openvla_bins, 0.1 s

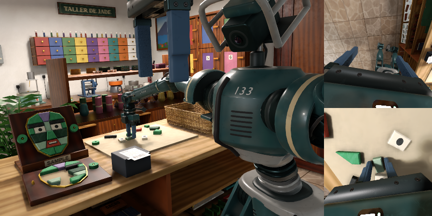R -167 150 1411, 5 98 19, 68 10 -73, 35. L -4 -50 338, 5 98 19, -36 -16 92, 110. Base. Camera 438, -5 -98 -19

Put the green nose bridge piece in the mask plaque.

128 128 128 128 128 128 1 128 128 128 128 128 128 255 128 128 128
